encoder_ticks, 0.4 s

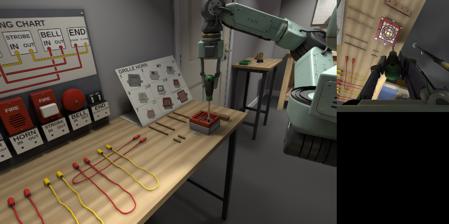R joints 70 113 -57 110 -55 109 109, 587 -43 235, 0 0 -100, -82 -57 0, 31. Torso joints 615. Base. Camera 131 483 449, 73 -52 -44, -60 -80 -6
2841,3336,1398,3303,1422,3293,3283,31,615,0,0,2048

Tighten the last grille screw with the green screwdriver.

2820,3312,1411,3303,1409,3316,2677,22,615,0,0,2048
